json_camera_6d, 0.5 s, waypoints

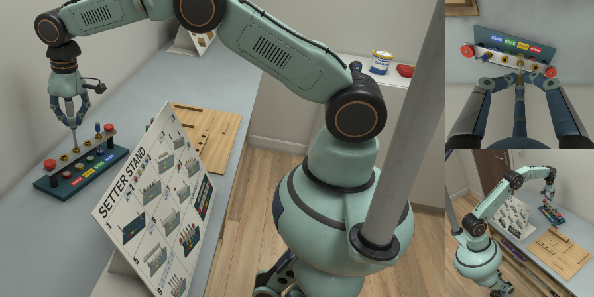R -397 -70 957, -10 82 57, -66 38 -66, 9, tips 0 -11 146, 10 6 147, -12 7 146. Base. Camera 688, 10 -83 -56
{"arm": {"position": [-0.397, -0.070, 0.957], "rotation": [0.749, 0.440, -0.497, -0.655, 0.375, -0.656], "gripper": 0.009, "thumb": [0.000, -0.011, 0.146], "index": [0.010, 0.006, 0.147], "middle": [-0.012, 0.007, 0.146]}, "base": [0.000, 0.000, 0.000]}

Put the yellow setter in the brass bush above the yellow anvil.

{"arm": {"position": [-0.400, -0.043, 0.975], "rotation": [0.749, 0.439, -0.496, -0.655, 0.376, -0.656], "gripper": 0.000, "thumb": [0.000, -0.004, 0.142], "index": [-0.002, 0.001, 0.141], "middle": [-0.002, 0.001, 0.140]}, "base": [0.000, 0.000, 0.000]}
